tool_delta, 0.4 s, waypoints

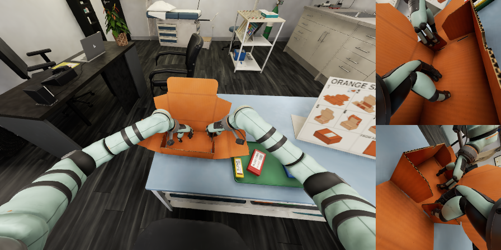R 112 500 360, 5 98 21, -98 0 22, 0, tips 12 33 103, 17 41 104, 2 43 104. L -20 528 362, 0 100 0, -86 0 -51, 37, tips 13 -15 105, 18 -64 105, 4 -64 105. Base. Head 4 40. Camera 543, -1 76 65, 100 1 0

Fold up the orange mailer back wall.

R499500505500501500500t508532480i498477485m502491495 L485524447500508493498t498499500i500501500m500501500 B500500500 E500500
